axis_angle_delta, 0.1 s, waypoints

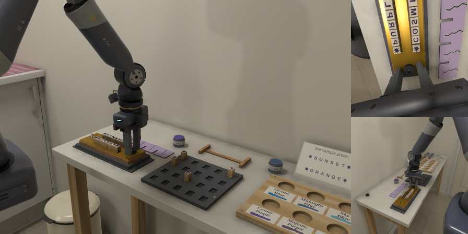R 453 -71 48, 0 0 -100, 95 31 0, 33. Camera -95 -801 493, 66 66 -36, 71 -70 1

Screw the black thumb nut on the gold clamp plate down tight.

position: 0.0 -0.1 0.0; rotation: 0.00 0.00 1.00 27.3
